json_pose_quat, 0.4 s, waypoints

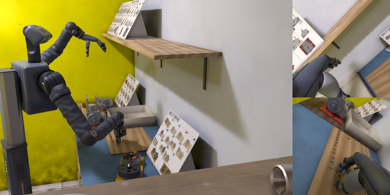R 478 -156 824, 0 0 -100, 58 82 0, 18, tips 15 30 125, 23 64 126, 6 63 126, -10 40 66, -21 39 60. L 469 71 1373, 25 -6 -97, -85 46 -24, 96, tips 15 12 123, 21 -106 124, 4 -106 125, -13 -107 122, -28 -104 102. Camera -460 -1789 1609, 56 79 -26, 81 -58 -1
{"right": {"position": [0.478, -0.156, 0.824], "rotation": [0.001, 0.302, 0.953, -0.001], "gripper": 0.018, "thumb": [0.015, 0.030, 0.125], "index": [0.023, 0.064, 0.126], "middle": [0.006, 0.063, 0.126], "ring": [-0.010, 0.040, 0.066], "little": [-0.021, 0.039, 0.060]}, "left": {"position": [0.469, 0.071, 1.373], "rotation": [0.092, -0.512, 0.850, -0.088], "gripper": 0.096, "thumb": [0.015, 0.012, 0.123], "index": [0.021, -0.106, 0.124], "middle": [0.004, -0.106, 0.125], "ring": [-0.013, -0.107, 0.122], "little": [-0.028, -0.104, 0.102]}}

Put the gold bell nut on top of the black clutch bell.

{"right": {"position": [0.478, -0.156, 0.823], "gripper": 0.001, "thumb": [0.015, 0.033, 0.124], "index": [0.024, 0.060, 0.126], "middle": [0.007, 0.058, 0.125], "ring": [-0.011, 0.040, 0.066]}, "left": {"position": [0.470, 0.071, 1.373]}}
